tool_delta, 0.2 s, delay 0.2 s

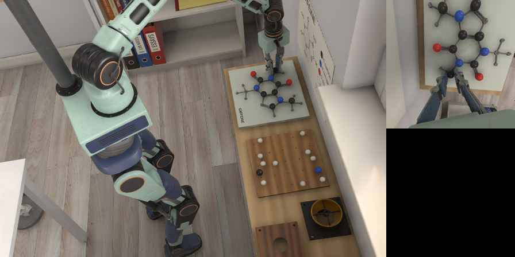R 116 1212 1092, 1 100 1, -91 2 -42, 21. Base. Camera 1260, -13 81 57, 99 16 0

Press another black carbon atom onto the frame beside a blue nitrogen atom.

R501501503499500500479 B500500500
